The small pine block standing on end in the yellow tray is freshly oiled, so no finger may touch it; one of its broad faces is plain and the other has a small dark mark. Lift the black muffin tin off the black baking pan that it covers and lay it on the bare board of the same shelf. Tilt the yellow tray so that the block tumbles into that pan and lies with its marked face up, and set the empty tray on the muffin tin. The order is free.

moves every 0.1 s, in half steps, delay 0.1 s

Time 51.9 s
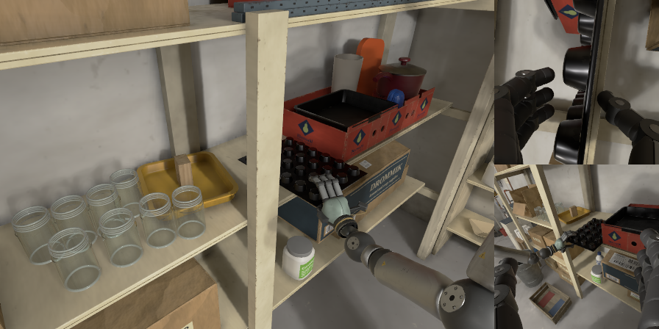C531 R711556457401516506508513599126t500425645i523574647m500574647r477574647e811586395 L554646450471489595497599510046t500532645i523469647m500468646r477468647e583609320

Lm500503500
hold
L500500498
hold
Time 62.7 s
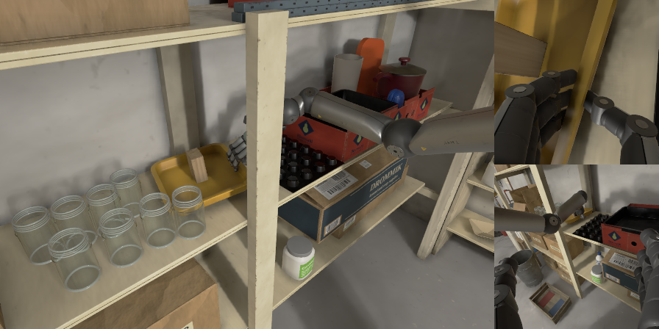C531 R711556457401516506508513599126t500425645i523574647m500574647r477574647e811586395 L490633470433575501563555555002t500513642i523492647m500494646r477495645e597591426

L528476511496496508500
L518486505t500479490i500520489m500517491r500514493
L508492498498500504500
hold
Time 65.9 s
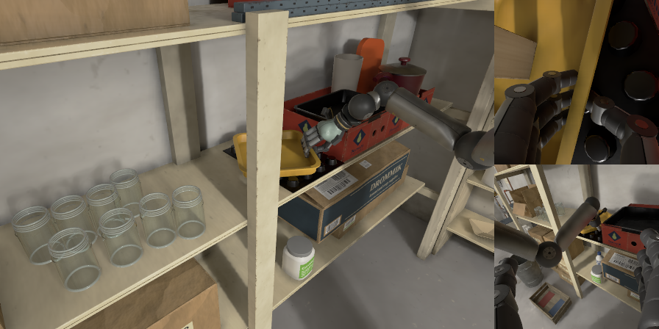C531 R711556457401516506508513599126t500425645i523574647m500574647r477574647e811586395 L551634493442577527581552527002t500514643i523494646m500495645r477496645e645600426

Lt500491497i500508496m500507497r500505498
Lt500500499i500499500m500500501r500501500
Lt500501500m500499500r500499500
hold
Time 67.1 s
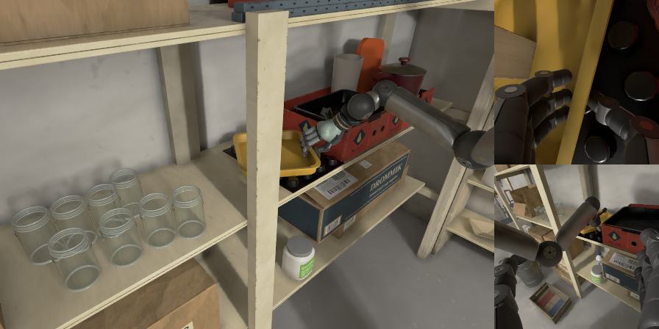C531 R711556457401516506508513599126t500425645i523574647m500574647r477574647e811586395 L551634493443577527581551527015t500519644i523485646m500487646r477487646e645600427

L504494498500498498500i500494500m500493500
L506490498500494496500t500504501i500498500m500498500r500497500
L508476496t500506501i500497500m500496500r500496500
L508458496500496498500t500503500m500498500r500498500e507474516
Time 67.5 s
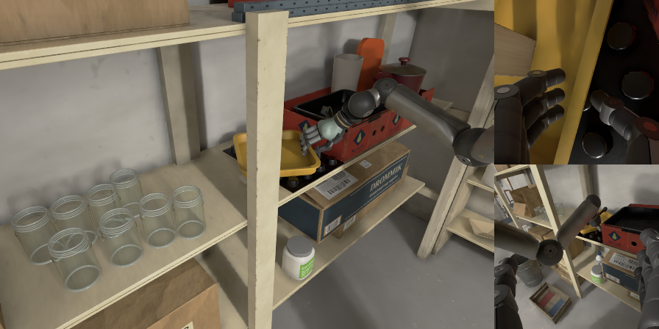C531 R711556457401516506508513599126t500425645i523574647m500574647r477574647e811586395 L552633493443579525582549529028t500525645i523479646m500479647r477479647e645598428

L510450490502496498500t500503500i500496500m500496500r500496500e517462523
L509446484504494496500t500501500e525452525
L503458476508486492500t500499500e521456521
L495470468512480488500e517458519
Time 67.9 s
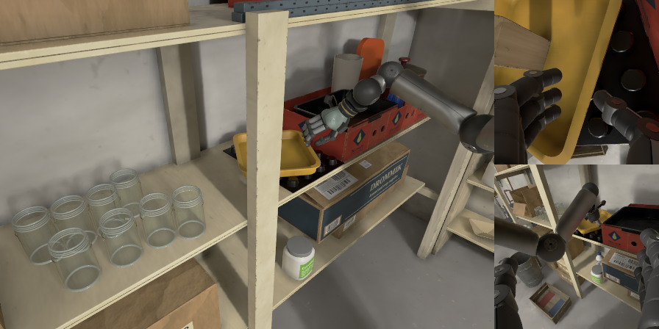C531 R711556457401516506508513599126t500425645i523574647m500574647r477574647e811586395 L554622491444579525581547534035t500528645i523476647m500476647r477476647e649591432

L491480462516476487500e515458519
L487482460519472485500e513456518
L487484458519470485500e509454518
L487484458519472485500e505452518
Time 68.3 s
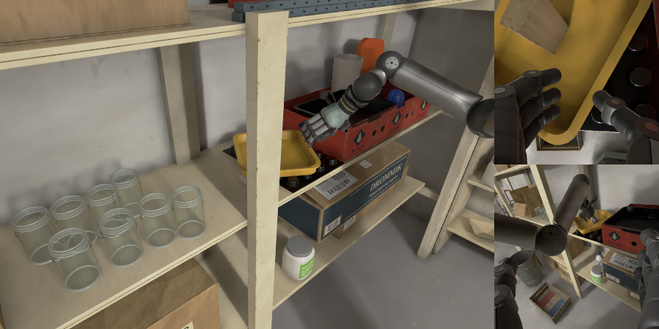C531 R711556457401516506508513599126t500425645i523574647m500574647r477574647e811586395 L552618483448582525577533555034t500527645i523475647m500475647r477475647e652582436

L489484460516472487500e503454516
L487484460516472487500e499452516
L487486460519472485500e497450516
L485486459519472485500e489442518
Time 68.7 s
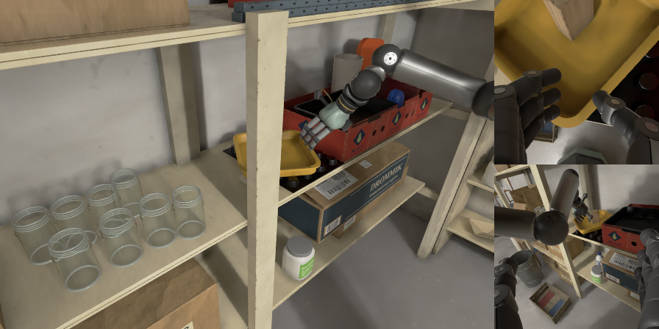C531 R711556457401516506508513599126t500425645i523574647m500574647r477574647e811586395 L549615474451584526566516573034t500527645i523475647m500475647r477475647e653572439

L481490463519472485500e485448516
L475498469519472485500e477452515
L471504473517472485500e469458515
L471504477517472485500e468464513
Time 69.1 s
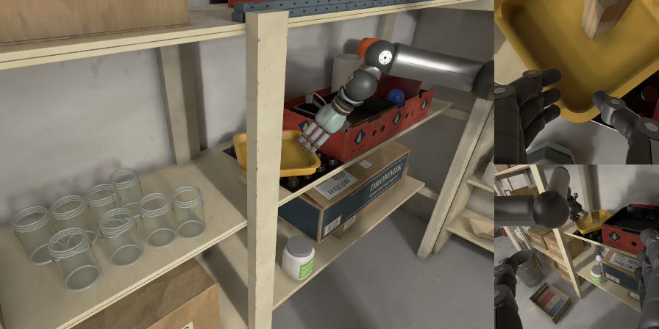C531 R711556457401516506508513599126t500425645i523574647m500574647r477574647e811586395 L545614467456585528550497587034t500527645i523475647m500475647r477475647e650560443

L469504477519472485500e462462511
L469506477518472487500e464462509
L469506475518472487500e462476507
L471506475519472485500
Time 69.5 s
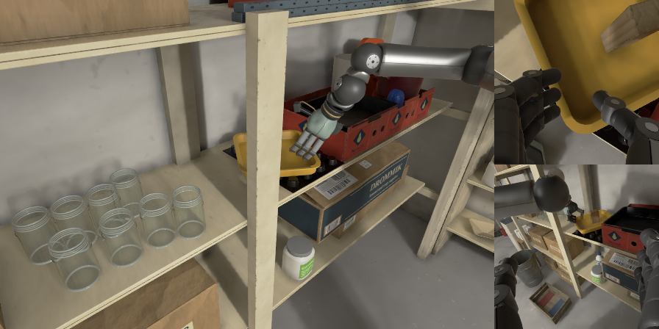C531 R711556457401516506508513599126t500425645i523574647m500574647r477574647e811586395 L538616463459586531529481594034t500527645i523475647m500475647r477475647e642551445

L471504477519474485500
L471506477518474487500
L477504481514478488500
L484502487510486492500
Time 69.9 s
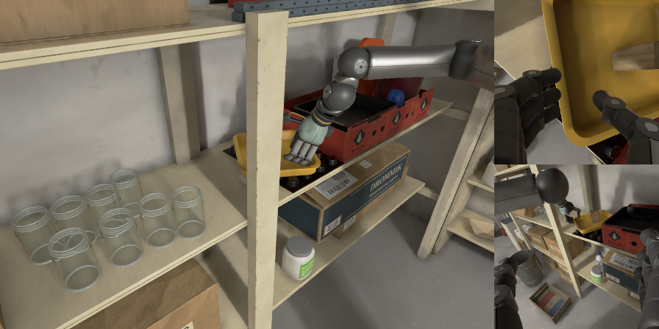C531 R711556457401516506508513599126t500425645i523574647m500574647r477574647e811586395 L532617458462586535508466594034t500527645i523475647m500475647r477475647e632548446

L492500494506494496500
L498498496
hold
hold
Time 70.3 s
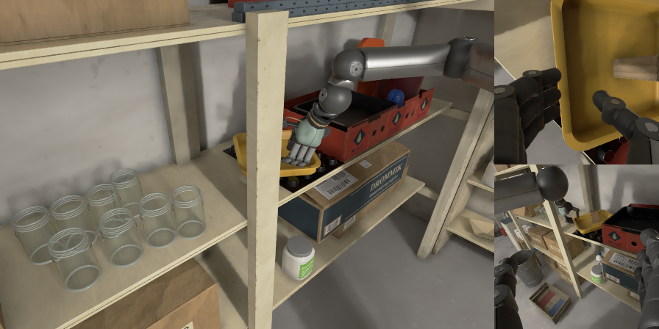C531 R711556457401516506508513599126t500425645i523574647m500574647r477574647e811586395 L531617457463585536503462593034t500527645i523475647m500475647r477475647e628547446

hold
hold
hold
L498500498
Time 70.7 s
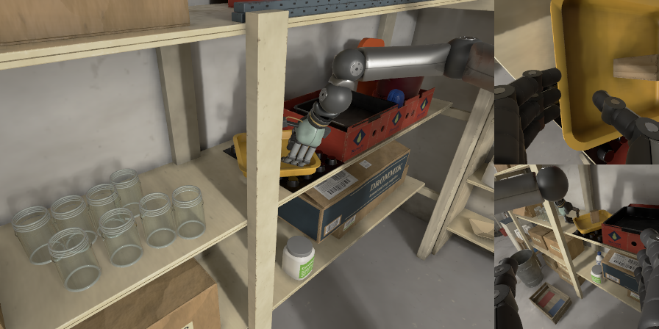C531 R711556457401516506508513599126t500425645i523574647m500574647r477574647e811586395 L531617457462585536503462593034t500527645i523475647m500475647r477475647e628547446

hold
hold
L496510498500498500500i500501500m500501500r500501500
L490524500t500498500
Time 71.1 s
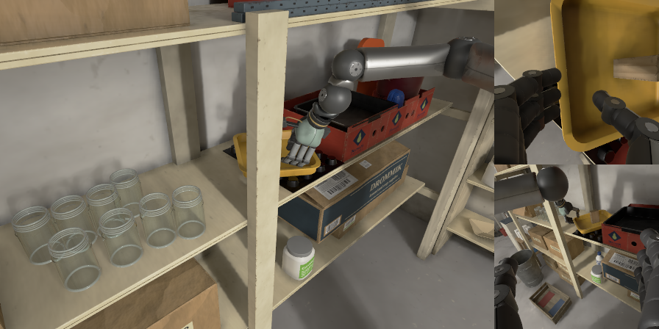C531 R711556457401516506508513599126t500425645i523574647m500574647r477574647e811586395 L530618457462585536503462593034t500527645i523475647m500475647r477475647e628547446

L486540502t500494498i500503499m500503499r500503499
L484550501t500497500i500501500m500502500r500501500
L488550500t500489497i500506499m500506499r500506499
L494544498t500499501i500502501m500502501r500502501
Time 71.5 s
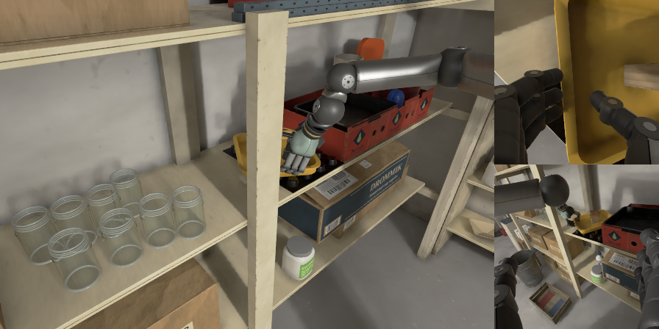C531 R711556457401516506508513599126t500425645i523574647m500574647r477574647e811586395 L527627458462586535502463593028t500523644i523477646m500478646r477477646e626553446

L498530498t500497501i500504500m500504500r500504500
L502518498t500498501i500504500m500504500r500504500
L502508498i500505500m500505500r500505500
L502504498t500496500i500504500m500504500r500504500
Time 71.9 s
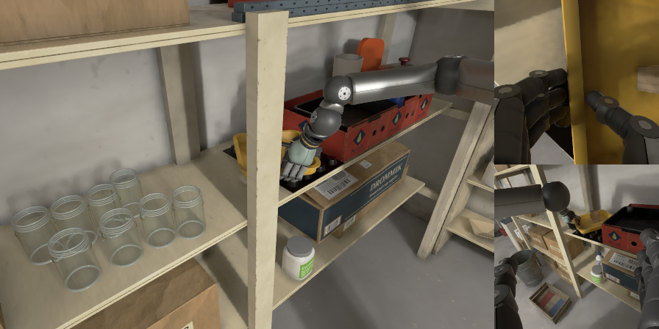C531 R711556457401516506508513599126t500425645i523574647m500574647r477574647e811586395 L527633458462585536502462593019t500519645i523482646m500482646r477483646e625557445

L500504498t500496499i500501500m500501500r500501500
Lt500489496i500505498m500505498r500504499
Lt500482493i500509497m500509497r500507498
Lt500486494i500507497m500508497r500506498
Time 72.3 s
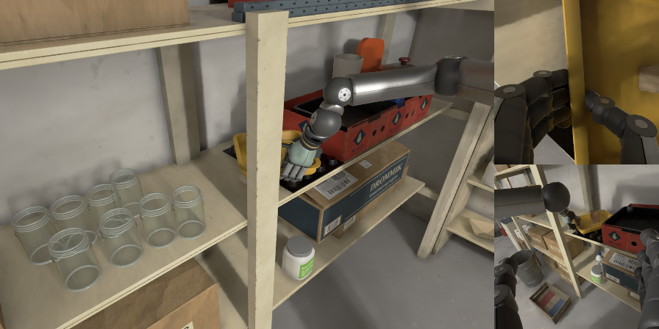C531 R711556457401516506508513599126t500425645i523574647m500574647r477574647e811586395 L527634458462585536502462593008t500513643i523486646m500487645r477488645e625558445

Lt500483491i500511496m500509497r500508497
Lt500481489i500515494m500510496r500510496
hold
L500498498t500480489i500516494m500511496r500511496
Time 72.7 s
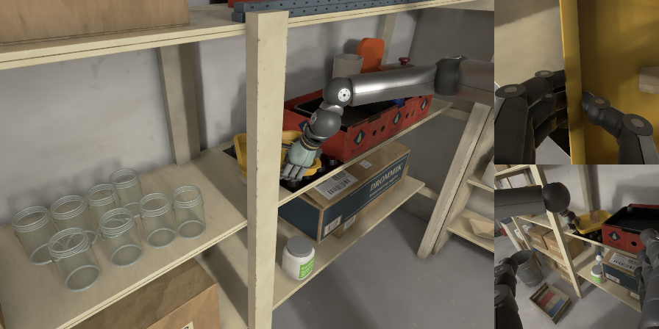C531 R711556457401516506508513599126t500425645i523574647m500574647r477574647e811586395 L527634458462586535502463593000t500509642i523487645m500491644r477491644e625558445

Li500515494
Lt500479488
hold
hold
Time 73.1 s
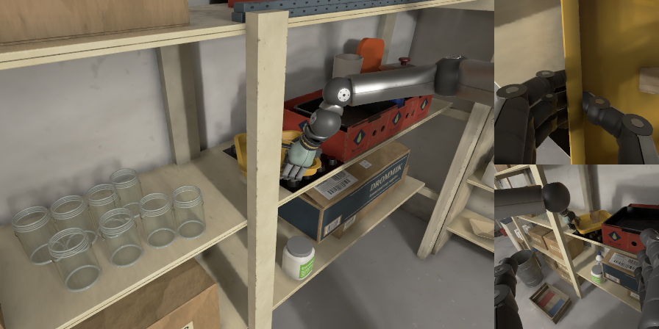C531 R711556457401516506508513599126t500425645i523574647m500574647r477574647e811586395 L527634458462586535502463593000t500509642i523488645m500491645r477491644e625558445

L502488496
L502476494
L502460494
L502444494
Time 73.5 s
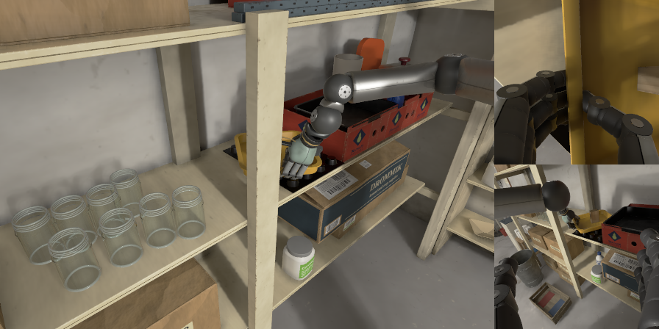C531 R711556457401516506508513599126t500425645i523574647m500574647r477574647e811586395 L527631457463586535502463593000t500509642i523488645m500491645r477490645e625557445

L500430492502504502500
L494422490502510502500e480432503
L482414489504516502500e458394495
L474406491504522500500e445372482
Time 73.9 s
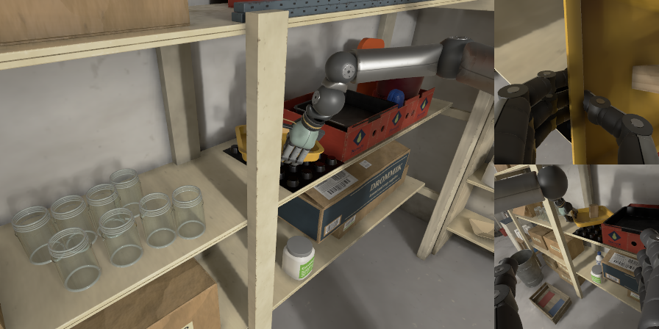C531 R711556457401516506508513599126t500425645i523574647m500574647r477574647e811586395 L526617456463586537507463593002t500510643i523489645m500491645r477490645e624547446

L476408495502526502500i500512495r500512494e445374470
L486418504502526502500e463394467
L511440524504520504500e501438482
L538462547506516506500e536476499
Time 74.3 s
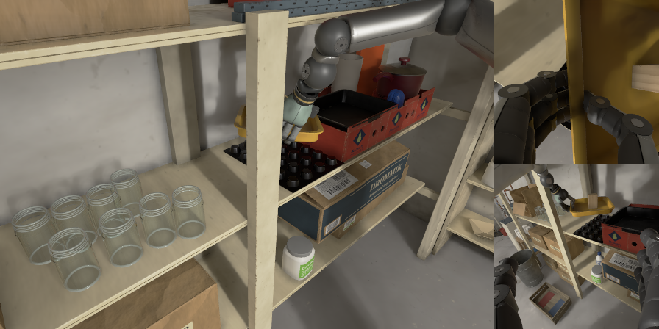C531 R711556457401516506508513599126t500425645i523574647m500574647r477574647e811586395 L522599456470585543524463590001t500510643i523489645m500491645r477490645e613521440

L562480564504514506500
L574490573504512506500
L574496571504510506500
L572494569506510506500
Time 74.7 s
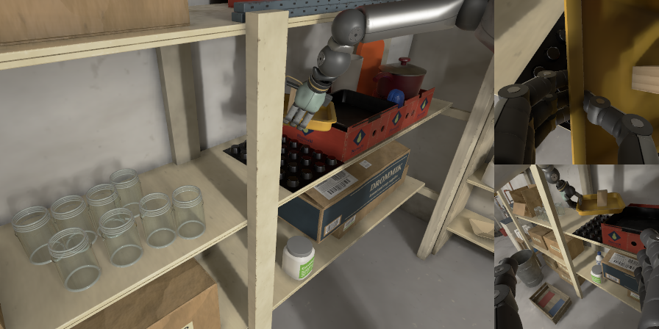C531 R711556457401516506508513599126t500425645i523574647m500574647r477574647e811586395 L535596471470583547534463587002t500510643i523489645m500491645r477490645e625519441

L572494569506510504500
L570494568504510504500
L572496573504510504500
L570496572504510506500e560512492
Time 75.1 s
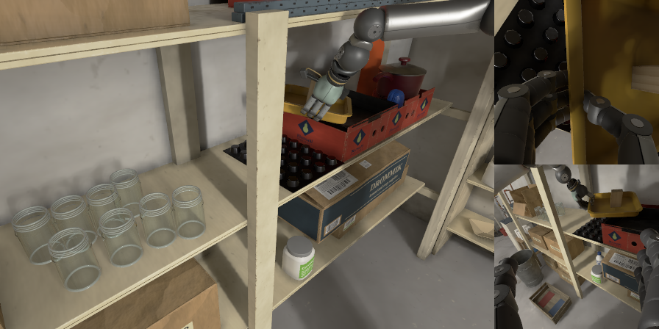C531 R711556457401516506508513599126t500425645i523574647m500574647r477574647e811586395 L550595487471581550542464583001t500510643i523489645m500491645r477490645e641522442

L570494568504510506500
L564492562504510504500
L547496544504508502500
L529496529504504502500
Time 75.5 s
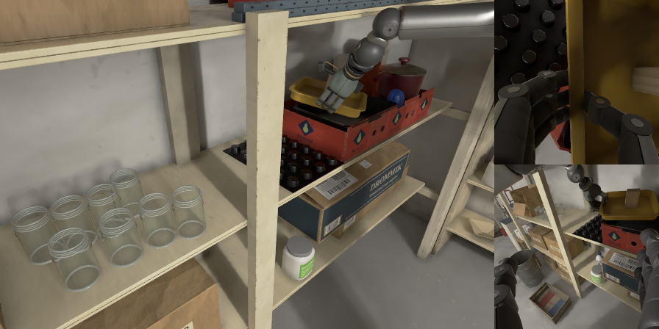C531 R712556457401516506508513599126t500425645i523574647m500574647r477574647e811586395 L565594502472580553550465579001t500510643i523490645m500491645r477490645e653524440

L512496512
hold
hold
hold
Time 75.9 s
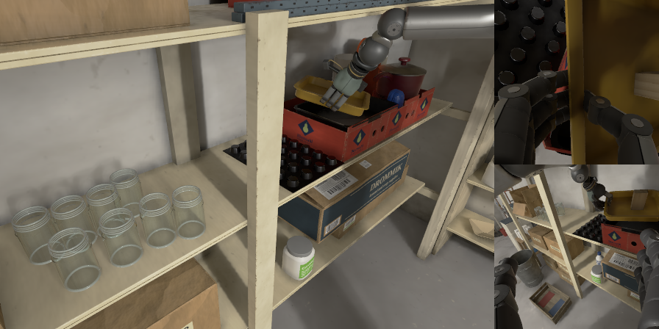C531 R711556457401516506508513599126t500425645i523574647m500574647r477574647e811586395 L568594505471579554551465579001t500510643i523490645m500491645r477490645e656526439

hold
L498496496
hold
hold
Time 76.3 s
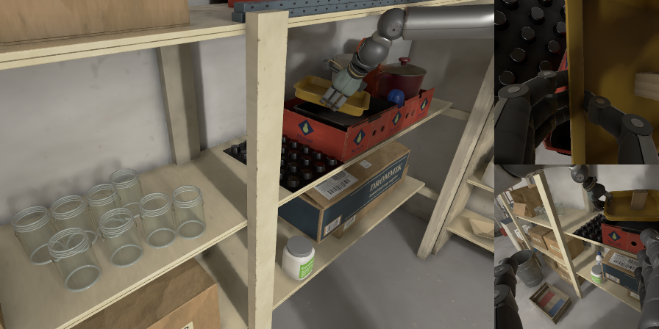C531 R711556457401516506508513599126t500425645i523574647m500574647r477574647e811586395 L567594505471579554551465579001t500510643i523490645m500491645r477490645e656525439

hold
L498496500504502500500
L500496502504502502500
L500496506506502504500
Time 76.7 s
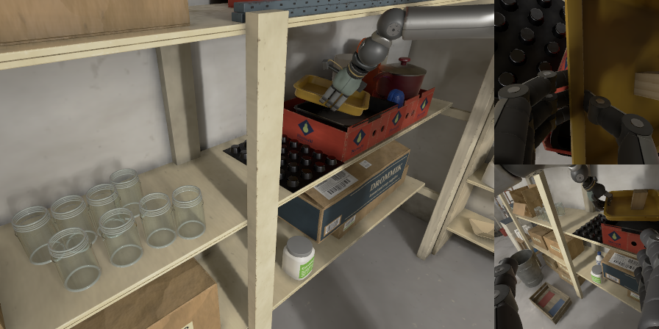C531 R711556457401516506508513599126t500425645i523574647m500574647r477574647e811586395 L567594506471579555552465578001t500510643i523490645m500491645r477490645e656525439

L500494510508502506500
L498494512508502508500
L498494514508502508500
L500494514508502508500
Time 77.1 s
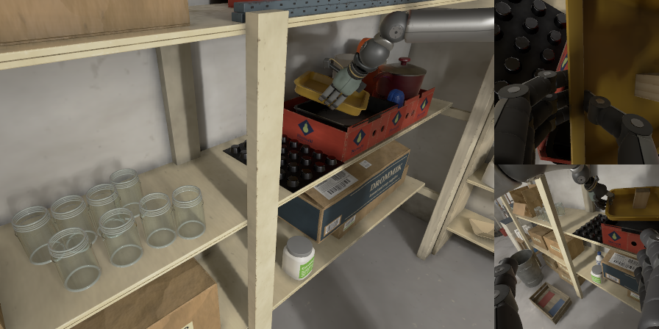C531 R711556457401516506508513599126t500425645i523574647m500574647r477574647e811586395 L567594509468575557555465576001t500510643i523490645m500491645r477489645e658527439

L500494514510502508500
L498496512510502508500
L498496512508502508500m500512494r500514494
L498494514508504508500
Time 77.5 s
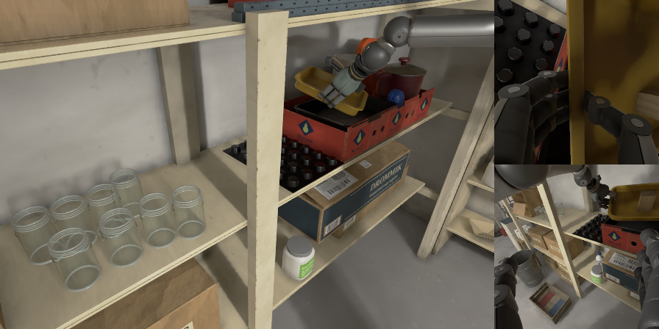C531 R711556457401516506508513599126t500425645i523574647m500574647r477574647e811586395 L567593512464570562558466574001t500510643i523490645m500491645r477489645e661530439

L497494516510506510500
L491496520510510512500i500509496m500511495
L487496526510516512500
L481496531512522514500
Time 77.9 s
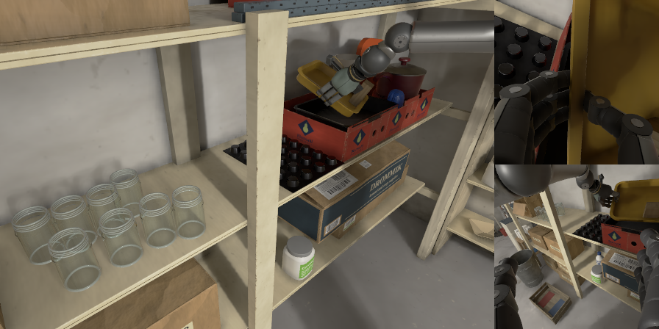C531 R712556457401516506508513599126t500425645i523574647m500574647r477574647e811586395 L566592517462564567566468568001t500510643i523491645m500491644r477488645e662534439

L481498533511524516500e469516515
L481500531511522518500
L485504529513518520500i500508497r500516493
L489512524515510525500
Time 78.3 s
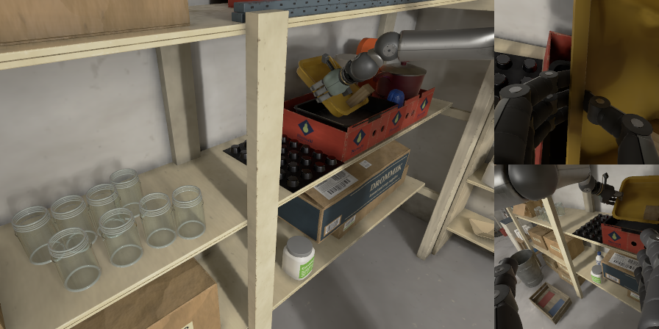C531 R711556457401516506508513599126t500425645i523574647m500574647r477574647e811586395 L562593525466554577580474554001t500510643i523491645m500491644r477488645e657538441

L495516518515504527500
L502516510515498525500
L504512506515494525500
L504506500513490522500e522516491
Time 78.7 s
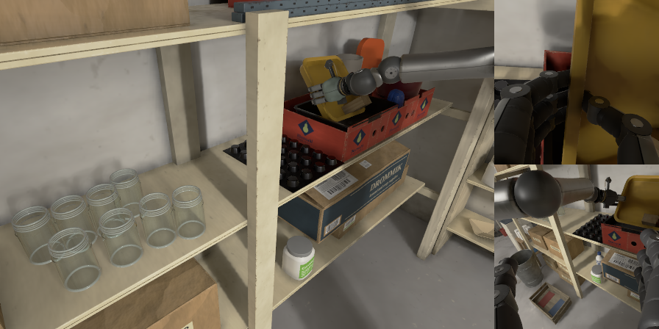C531 R711556457401516506508513599126t500425645i523574647m500574647r477574647e811586395 L561596530459539582585486550000t500508642i523491645m500492644r477488645e661547441

L508504494513486518500t500479488i500510495m500512495r500518492e514484494
L508498492513486518500e508472498
L510498492513486518500e504480500
Re498498504 L508498492513486516500t500481489i500512494e502494500
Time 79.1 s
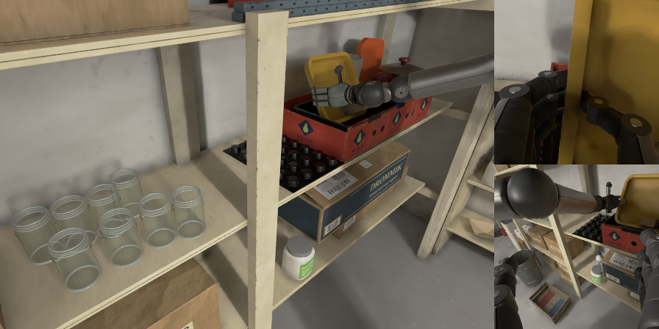C531 R711556457401516506508513599126t500425645i523574647m500574647r477574647e811586395 L563597529446525581582494557000t500507642i523490646m500492644r477490645e665546439

L510496492512488514500e502502500
L508496490512490514500e500510502
L506496492512490512500e498516502
L498496498510490510500e494520504
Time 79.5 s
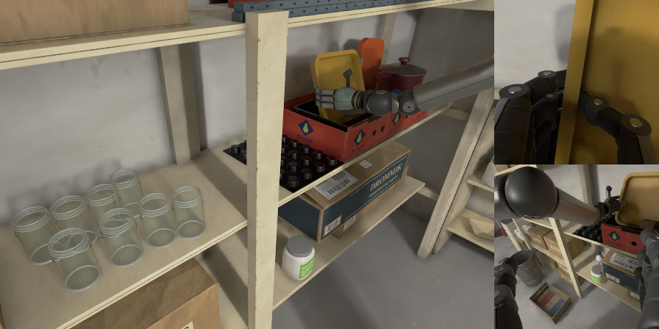C531 R712556457401516506508513599126t500425645i523574647m500574647r477574647e811586395 L565596528437511577577498563000t500507641i523489646m500492644r477490645e665545439

Re498500502 L490496508506492508500t500482491i500514494
L479496517502492504500
L473494521
L477502515500496500500
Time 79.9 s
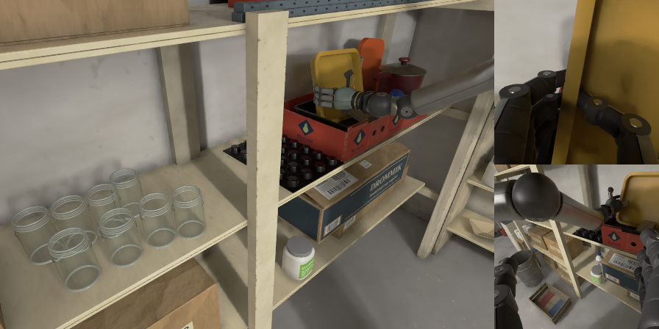C531 R712556457401516506508513599126t500425645i523574647m500574647r477574647e811586395 L563595530432506573573499568000t500506641i523489646m500492644r477490645e663548440

L486498512
L494496504
hold
L500496498500500500500
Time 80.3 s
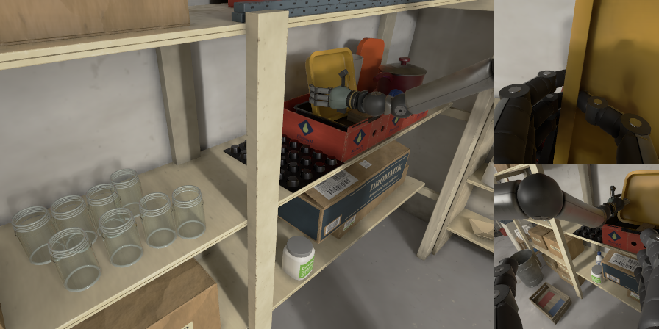C531 R711556457401516506508513599126t500425645i523574647m500574647r477574647e811586395 L560595533431506573573500569000t500506641i523489646m500492645r477490645e660549441

hold
L498496498t500483491i500515492r500517491
L496484498496500496500
L496468498492500492500
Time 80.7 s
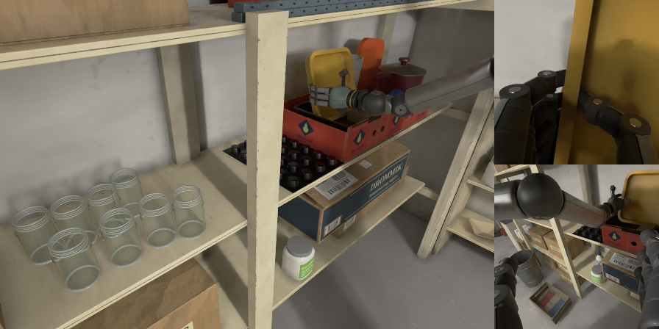C531 R711556457401516506508513599126t500425645i523574647m500574647r477574647e811586395 L560595533431507572573500569000t500507642i523489646m500492644r477490645e660549441

L494448496486498486500
L492440490483498477500
L491450474483494473500t500483491i500512494r500519490
L491474458483492469500
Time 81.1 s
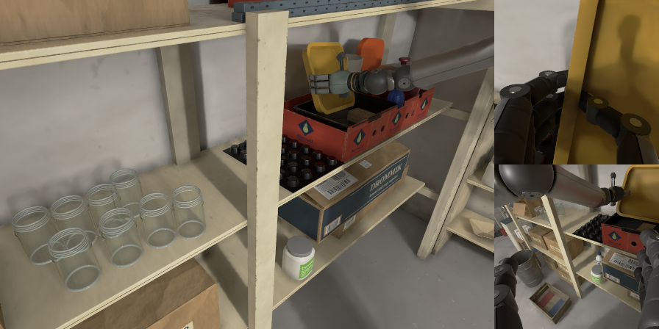C531 R712556457401516506508513599126t500425645i523574647m500574647r477574647e811586395 L558585532432522570571498570000t500507642i523491645m500492644r477489645e661535439

L490492446483490469500
L488500442485488469500e480434487
L488506438485486467500
L488506438485486467500
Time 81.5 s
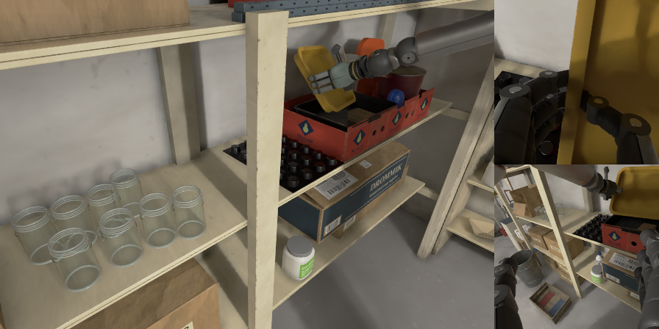C531 R712556457401516506508513599126t500425645i523574647m500574647r477574647e811586395 L556584520434546560564492576000t500508642i523491645m500492644r477489645e660520436

L490506438485486469500
L490506440487486470500
L484508437489482470500
L480510439493480474500e458464493
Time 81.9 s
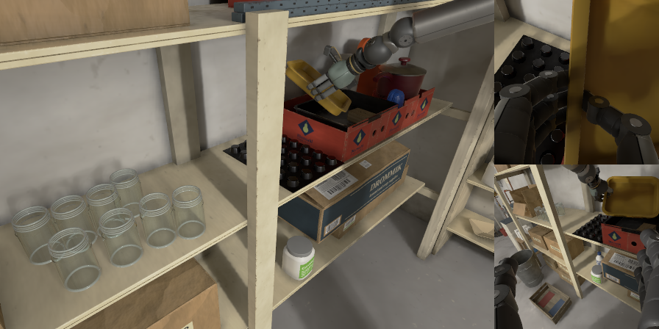C531 R711556457401516506508513599126t500425645i523574647m500574647r477574647e811586395 L554587507441566547553487584000t500509643i523491645m500492644r477490645e655508433

L476514439497476478500e462472495
L474516439501470478500e464480497
L472516439503468480500e464484499
L472516439503468480500e460484497
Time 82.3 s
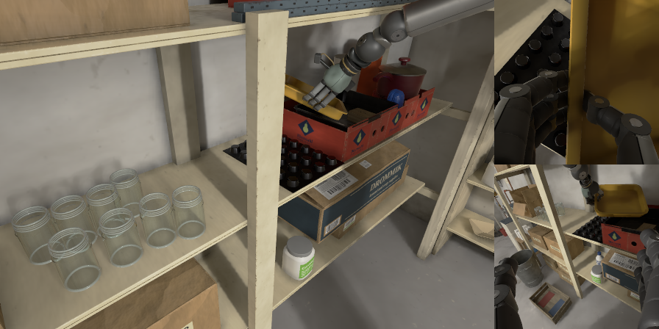C531 R711556457401516506508513599126t500425645i523574647m500574647r477574647e811586395 L549591494445577534532482593000t500509643i523491645m500492644r477490644e647501431

L472516439503470480500e458484497
L470516439503470480500t500480489i500511495m500511495r500517492e454486496
L470516439501470480500e452486496
L472516439501470480500e450486494
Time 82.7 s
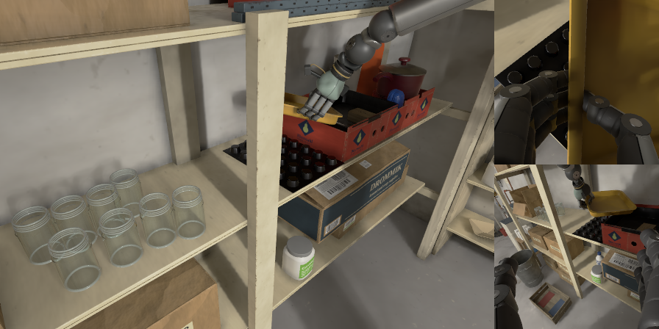C531 R711556457401516506508513599126t500425645i523574647m500574647r477574647e811586395 L543595480451584523507478597000t500509643i523491645m500492644r477490644e638497430

L472516437503468480500e446486492
L474518439503468482500e446490492
L484526453501468484500
L497540474498468486500
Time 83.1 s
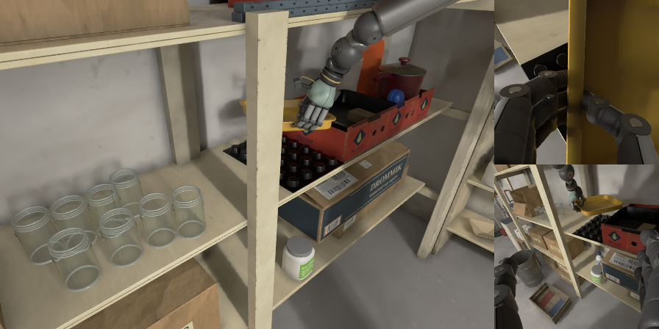C531 R711556457401516506508513599126t500425645i523574647m500574647r477574647e811586395 L537600467459590513481478596000t500509643i523490646m500492644r477491644e627494428

L518558501496466492500
L535570523496464496500e505554536
L545576536496466498500t500477488i500513495e522576547
L543574534498470500500e530588549
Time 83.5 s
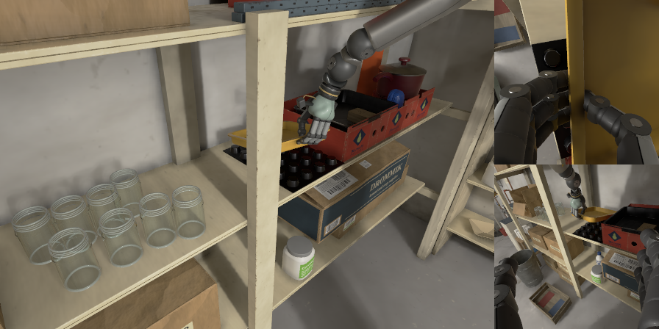C531 R711556457401516506508513599126t500425645i523574647m500574647r477574647e811586395 L542613469464593500455482588000t500510644i523490645m500492644r477492644e623500432

L533564523500478500500e527580539
L522554513500486500500t500477487i500514494m500511496e517568529
L512546504500494500500e505554520
L504538502t500479488i500516493r500515493
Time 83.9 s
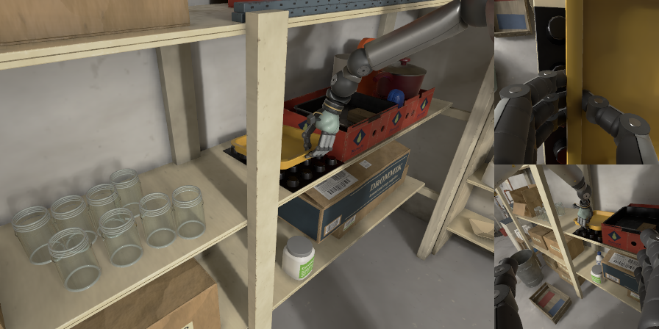C531 R711556457401516506508513599126t500425645i523574647m500574647r477574647e811586395 L548627474464593494443483580000t500508644i523489646m500493645r477492644e629517441

L502530500
L502518500
hold
Li500517491r500514493
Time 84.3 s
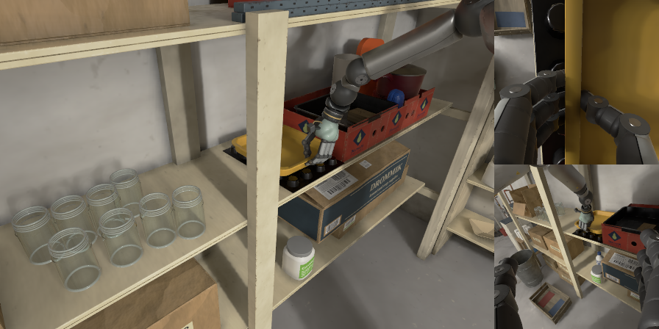C531 R711556457401516506508513599126t500425645i523574647m500574647r477574647e811586395 L549633475464593494443483580000t500508643i523489647m500493645r477493644e629522442

hold
hold
hold
hold
